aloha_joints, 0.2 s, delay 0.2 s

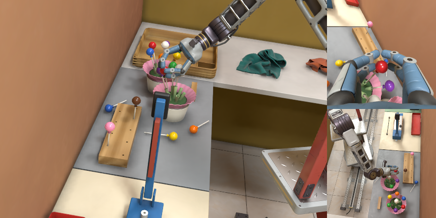R joints -17 53 91 72 61 -88, 737 385 242, -17 81 -55, 67 51 54, 2, tips 18 -11 143, 18 8 143, -18 21 146, -18 -21 146. Torso joints 554. Base. Camera -430 751 896, 79 -26 -56, -23 -97 11
[-0.297, 0.919, 1.586, 1.257, 1.059, -1.529, 0.02, 0.018, -0.011, 0.143, 0.018, 0.008, 0.143, -0.018, 0.021, 0.146, -0.018, -0.021, 0.146, 0.554, 0.000, 0.000, 0.000]

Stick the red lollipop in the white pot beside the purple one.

[-0.295, 0.932, 1.581, 1.249, 1.055, -1.540, 0.01, 0.018, -0.011, 0.144, 0.018, 0.007, 0.142, -0.018, 0.009, 0.143, -0.018, -0.008, 0.143, 0.554, 0.000, 0.000, 0.000]
